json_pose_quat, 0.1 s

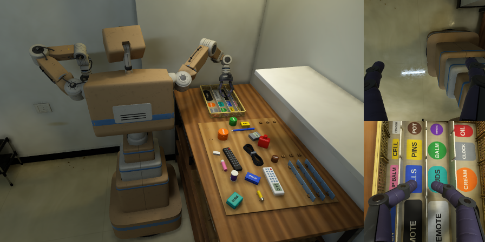R 205 -618 62, -55 9 -83, 10 99 5, 21, tips 0 -20 146, 0 18 146. L 307 270 95, 0 0 -100, 0 -100 0, 126, tips 0 75 146, 0 -74 147. Base. Camera -1102 -66 882, 78 -15 -60, -18 -98 1
{"right": {"position": [0.205, -0.618, 0.062], "rotation": [0.288, -0.039, -0.956, -0.038], "gripper": 0.021, "thumb": [0.000, -0.020, 0.146], "index": [0.000, 0.018, 0.146]}, "left": {"position": [0.307, 0.270, 0.095], "rotation": [0.000, 1.000, 0.001, -0.002], "gripper": 0.126, "thumb": [0.000, 0.075, 0.146], "index": [0.000, -0.074, 0.147]}, "base": [0.000, 0.000, 0.000]}

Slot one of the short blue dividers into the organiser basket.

{"right": {"position": [0.173, -0.634, 0.072], "rotation": [0.281, -0.011, -0.959, -0.039], "gripper": 0.026, "thumb": [0.000, -0.021, 0.146], "index": [0.000, 0.021, 0.147]}, "left": {"rotation": [0.000, 1.000, 0.001, -0.001]}}
